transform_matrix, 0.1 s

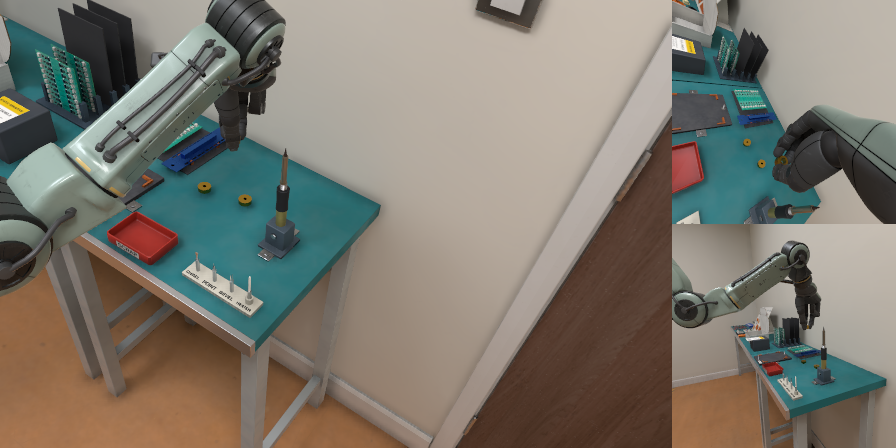R 618 -211 211, 0 0 -100, 94 34 0, 10, tips 19 41 148, 31 69 150, 8 71 150, -13 52 68. Camera -31 -483 702, 72 10 -69, 25 -96 13
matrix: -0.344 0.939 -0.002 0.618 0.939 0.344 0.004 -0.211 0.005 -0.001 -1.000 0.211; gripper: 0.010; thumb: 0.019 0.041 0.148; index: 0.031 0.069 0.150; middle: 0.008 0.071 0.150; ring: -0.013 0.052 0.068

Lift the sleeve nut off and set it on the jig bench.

matrix: -0.202 0.979 -0.002 0.618 0.979 0.202 0.004 -0.204 0.005 -0.001 -1.000 0.166; gripper: 0.000; thumb: 0.020 0.051 0.145; index: 0.030 0.065 0.148; middle: 0.008 0.066 0.148
